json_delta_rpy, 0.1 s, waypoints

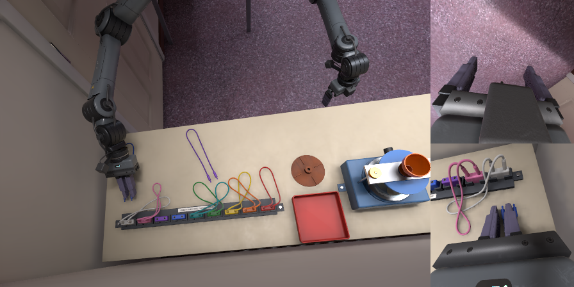R 478 -733 802, 72 -25 -65, -33 -94 0, 14. L 445 130 629, 0 0 -100, 0 -100 0, 94. Base. Camera 791 -454 1638, -37 5 -93, 43 89 -12

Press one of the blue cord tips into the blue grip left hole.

{"right": {"position": {"x": -0.7, "y": -0.1, "z": -4.9}, "rotation": {"roll": -0.1, "pitch": 0.0, "yaw": -0.6}}, "left": {"position": {"x": -0.5, "y": -0.7, "z": 0.4}}, "base": {"forward": -0.1, "left": 0.5, "turn_left": 0.0}}
